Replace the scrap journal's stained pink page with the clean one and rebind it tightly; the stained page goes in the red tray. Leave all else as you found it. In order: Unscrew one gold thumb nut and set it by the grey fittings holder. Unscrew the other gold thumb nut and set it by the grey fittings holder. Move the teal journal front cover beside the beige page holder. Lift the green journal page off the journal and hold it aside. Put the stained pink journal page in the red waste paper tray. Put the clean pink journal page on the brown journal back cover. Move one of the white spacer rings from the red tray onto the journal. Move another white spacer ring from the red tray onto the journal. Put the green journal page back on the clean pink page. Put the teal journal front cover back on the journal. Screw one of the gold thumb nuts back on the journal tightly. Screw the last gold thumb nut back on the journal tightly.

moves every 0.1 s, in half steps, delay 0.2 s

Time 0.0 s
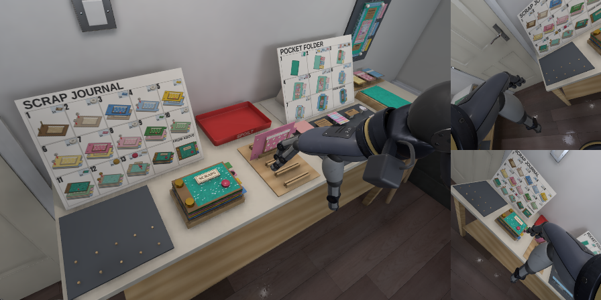C544 R540581317500600500431500572096t515488623i521606624m504606625r487607622l472604602e615583279 L444587259500600500569500428096t515512623i521394624m504394625r487393622l472396602e406564188

hold
B500500498
B501500492
B501500483
B502500475
R504500500 B503500467
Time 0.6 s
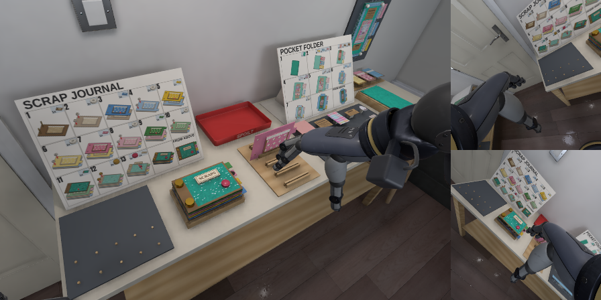C544 R543581317500600500433500574096t515488623i521606624m504606625r487607622l472604602e617583277 L446587261500600500567500426096t515512623i521394624m504394625r487393622l472396602e407564191

B504500460
L502500502 B504500452
B504500446
R502500498 B505500439
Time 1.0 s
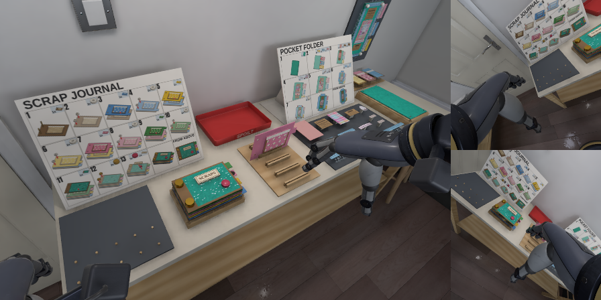C544 R559581315500600500442500581096t515488623i521606624m504606625r487607622l472604602e628583267 L456587272500600500558500419096t515512623i521394624m504394625r487393622l472396602e409564206

B505500434
B506500429
B506500425
B507499421
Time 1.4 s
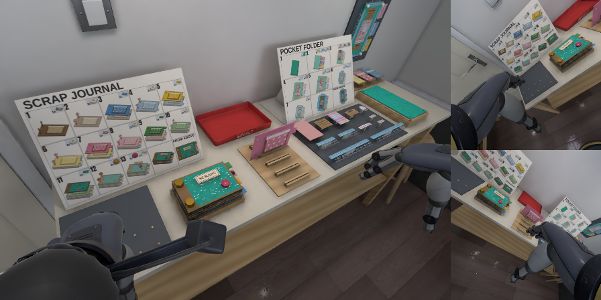C544 R585581308500600500458500591096t515488623i521606624m504606625r487607622l472604602e643584248 L476587285500600500542500409096t515512623i521394624m504394625r487393622l472396602e417564230

B507499419
B507499417
B507499416
R500498498 B507499415
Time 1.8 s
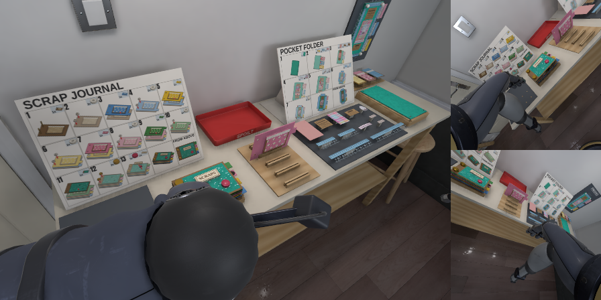C544 R615581294500600500481500598096t515488623i521606624m504606625r487607622l472604602e657584221 L504587297500600500519500402096t515512623i521394624m504394625r487393622l472396602e433564257

L502500498 B507499416
B506499418
B506499420
L498498500 B506499423
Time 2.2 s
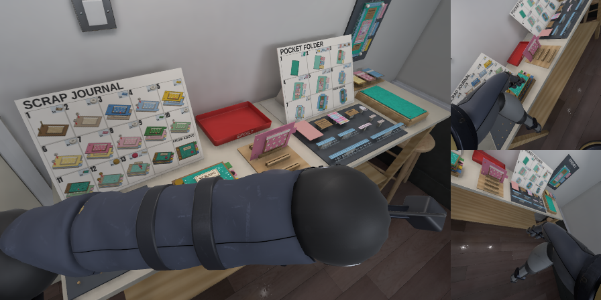C544 R641581271500600500506500600096t515488623i521606624m504606625r487607622l472604602e664584190 L535587302500600500494500400096t515512623i521394624m504394625r487393622l472396602e456564281

B506499426
B506499431
L498500500 B506499437
B505500443
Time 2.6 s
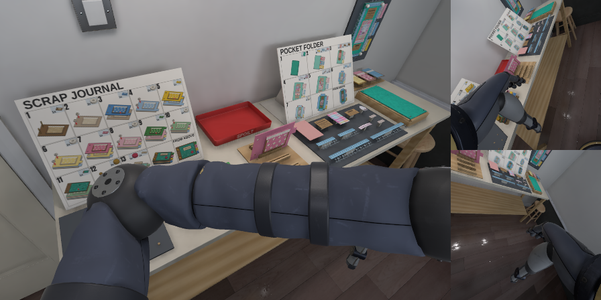C544 R659581245500600500528500596096t515488623i521606624m504606625r487607622l472604602e663584162 L562587299500600500472500404096t515512623i521394624m504394625r487393622l472396602e481564296

R498500502 B504500449
B503500455
L498500500 B503500462
B502500470
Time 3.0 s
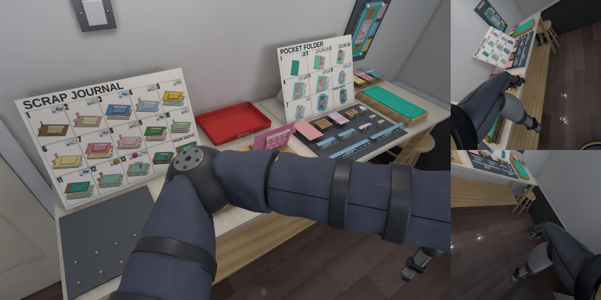C544 R668581226500600500543500590096t515488623i521606624m504606625r487607622l472604602e659584142 L580587294500600500457500410096t515512623i521394624m504394625r487393622l472396602e500564304

R500500502 L498500502 B502500478
B501500486
R498498502 B501500494
R498498502 L498500502 B507500499
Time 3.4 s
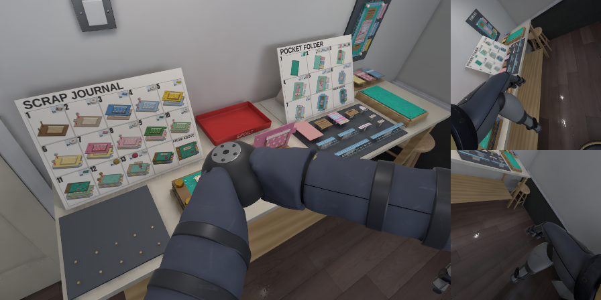C544 R671581216500600500549500587096t515488623i521606624m504606625r487607622l472604602e657583134 L588587291500600500451500413096t515512623i521394624m504394625r487393622l472396602e509564306

B518500501
L502502504 B531500501
B543500502
B553500502
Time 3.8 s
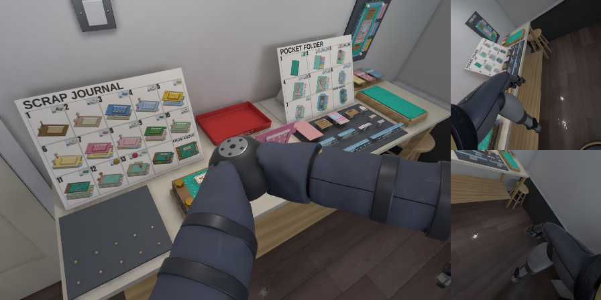C544 R674580221500600500549500587096t515488623i521606624m504606625r487607622l472604602e660583139 L592586296500600500451500413096t515512623i521394624m504394625r487393622l472396602e512564312

B559500502
B563500502
B564500502
B562500501
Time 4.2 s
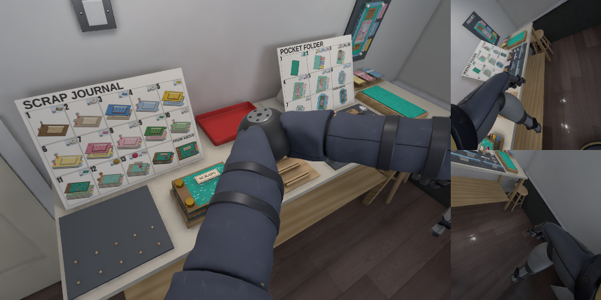C544 R687581244500600500549500587096t515488623i521606624m504606625r487607622l472604602e672583161 L604587318500600500451500413096t515512623i521394624m504394625r487393622l472396602e524564334

B557500501
B550500501
B540500500
B527500500
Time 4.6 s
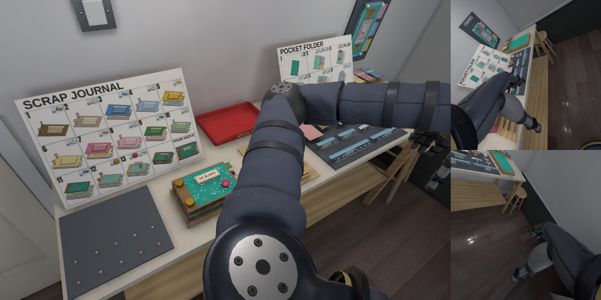C544 R699581266500600500549500587096t515488623i521606624m504606625r487607622l472604602e684583183 L616587340500600500451500413096t515512623i521394624m504394625r487393622l472396602e536564355

B514500500
B504500502
B501500508
B501500518
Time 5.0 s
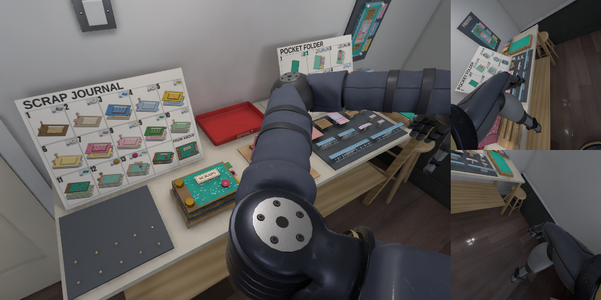C544 R702581273500600500548500587096t515488623i521606624m504606625r487607622l472604602e688583190 L619587347500600500451500413096t515512623i521394624m504394625r487393622l472396602e539564362

B503500528
R501502506 L499502506 B504500538
R500500504 B505500547
R498498502 L496500500 B505500555
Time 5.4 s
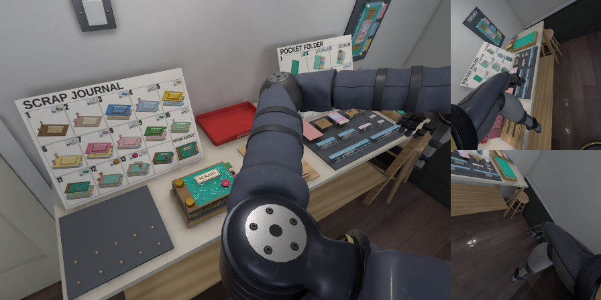C544 R700581285500600500542500591096t515488623i521606624m504606625r487607622l472604602e692583201 L611587352500600500458500409096t515512623i521394624m504394625r487393622l472396602e530564361

L496500500 B506500561
R498500502 B506500568
B507501573
B508501577
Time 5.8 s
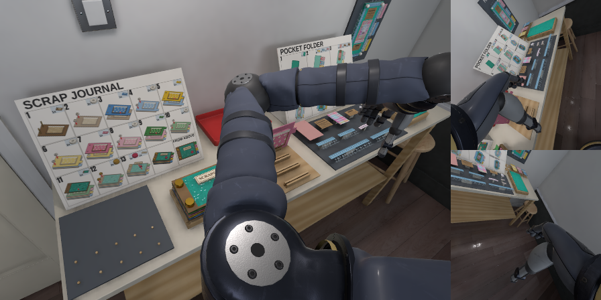C544 R690581312500600500525500597096t515488623i521606624m504606625r487607622l472604602e698583228 L591587362500600500475500403096t515512623i521394624m504394625r487393622l472396602e510564356

B509501580
L498500500 B508501582
R498500500 B508501583
B508501583
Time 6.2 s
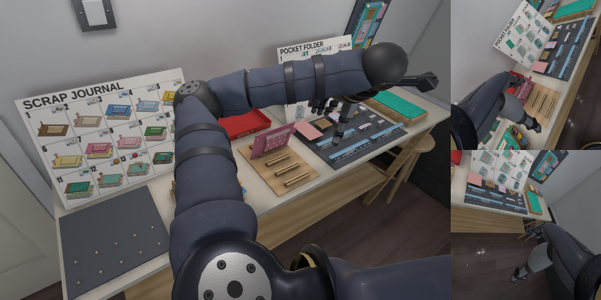C544 R671581344500600500501500600096t515488623i521606624m504606625r487607622l472604602e698583264 L562587369500600500499500400096t515512623i521394624m504394625r487393622l472396602e485564344

B508501581
B508501578
B508501574
B507501569
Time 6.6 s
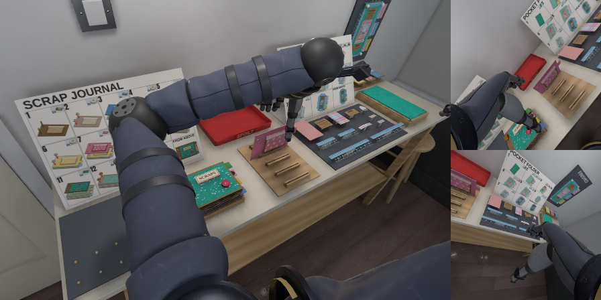C544 R643581371500600500477500597096t515488623i521606624m504606625r487607622l472604602e689582300 L532587369500600500522500403096t515512623i521394624m504394625r487393622l472396602e463564327

B506500563
B506500556
B505500548
R502500500 L502500500 B504500540
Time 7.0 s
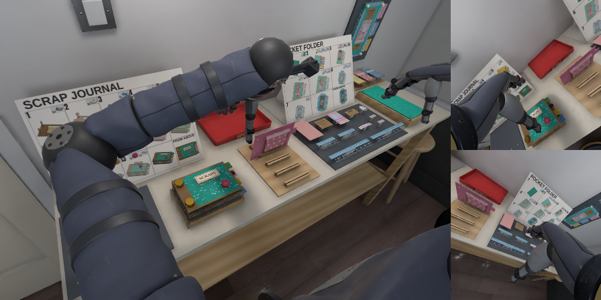C544 R618581387500600500459500591096t515488623i521606624m504606625r487607622l472604602e676582326 L509587364500600500541500409096t515512623i521394624m504394625r487393622l472396602e449564310

B503500531
L502498500 B502500522
R502498498 L502498500 B501500512
R504500498
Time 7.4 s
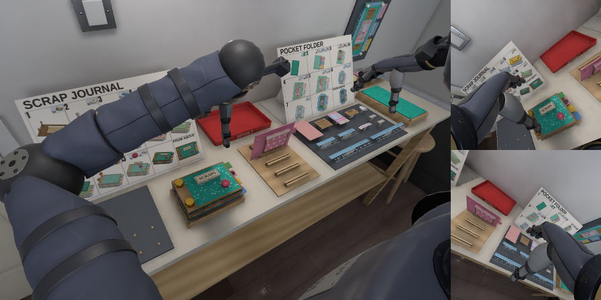C544 R604581394500600500451500587096t515488623i521606624m504606625r487607622l472604602e668583338 L497587360500600500549500413096t515512623i521394624m504394625r487393622l472396602e443564300

R504500498
L502500500
hold
hold
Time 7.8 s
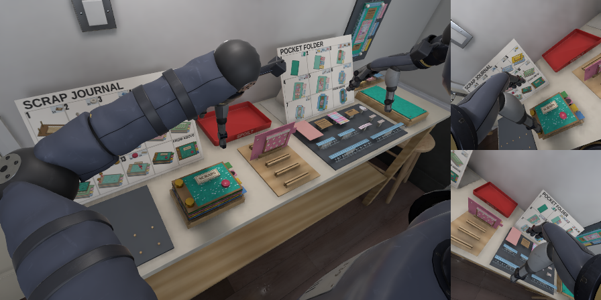C544 R603581394500600500450500587096t515488623i521606624m504606625r487607622l472604602e667583339 L497587360500600500550500413096t515512623i521394624m504394625r487393622l472396602e443564299

hold
Lr500501500
Li501500500m501500500r500518501l500505503
Li502500500r501547490l503533506
Lm502500500r502563461l507560489
Li502500500r502545449l507558460
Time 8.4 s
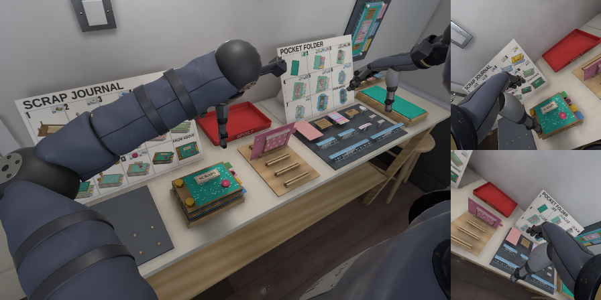C544 R603581394500600500450500587096t515488623i521606624m504606625r487607622l472604602e667583339 L497587360500600500550500413096t515512623i522395624m504394625r487404623l472399604e443564299

Lr501519457l502530454
Ll501506471
Lr501500494l500499489
Lr501500498l501500496
